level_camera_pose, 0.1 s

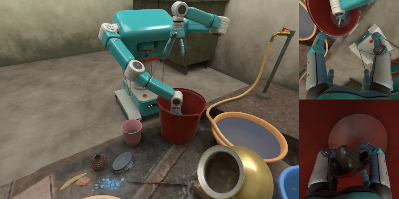R 164 725 801, 3 100 9, 21 8 -97, 52, tips 0 -24 122, 38 0 125, 0 42 125, -23 0 122. L 153 283 941, 0 100 0, -90 0 -44, 126, tips 0 73 123, 73 0 123, 0 -73 123, -73 0 123. Camera 798, 0 55 83, 100 0 0
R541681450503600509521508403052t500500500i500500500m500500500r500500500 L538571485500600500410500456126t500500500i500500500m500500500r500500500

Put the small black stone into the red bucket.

R541685450503600509521508403038t500502499i492503499m503487498r504500498
